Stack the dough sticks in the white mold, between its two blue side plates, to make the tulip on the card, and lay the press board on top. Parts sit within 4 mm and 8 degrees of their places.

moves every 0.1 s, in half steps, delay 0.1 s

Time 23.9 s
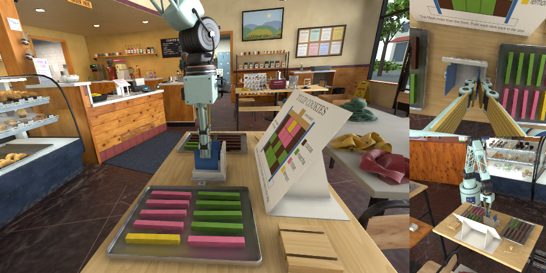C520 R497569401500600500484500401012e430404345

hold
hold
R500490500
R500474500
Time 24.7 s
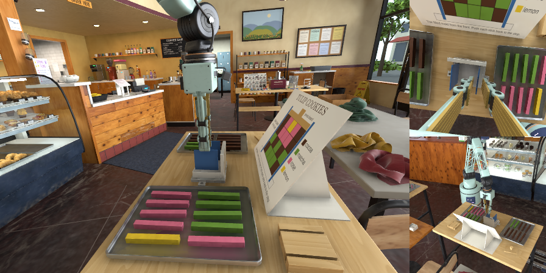C520 R497559402501600501484501401025e427401342

R514500582
R516504597
R519502605
R518502608
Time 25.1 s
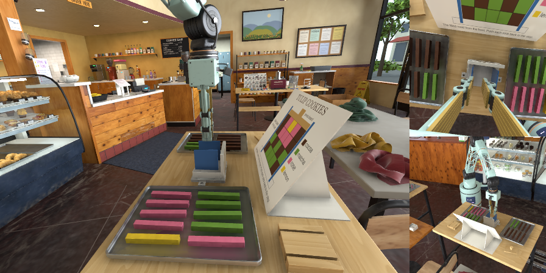C520 R499558419500600499484499401025e429406350

R518502608
R518504608
R518506608503498498500
R520510607
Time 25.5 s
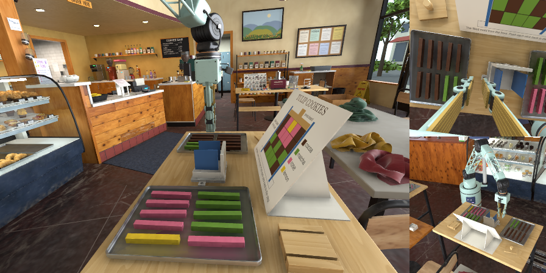C520 R503558442499600498484498401025e433417365

R514532582
R507568540
R502590508
R501588502
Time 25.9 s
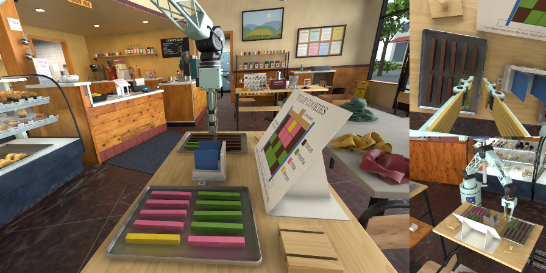C520 R505568456499600498485498401025e437429377

R501568513
R503538528
R503516528
R502506515
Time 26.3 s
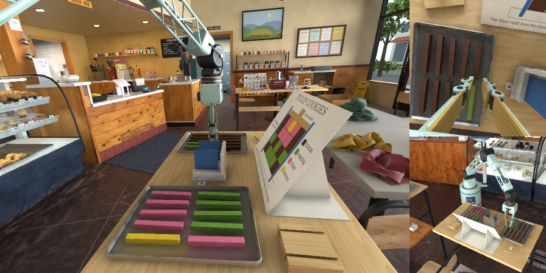C520 R506580460500600499485499401025e440436381

hold
hold
R502516499
R503528501
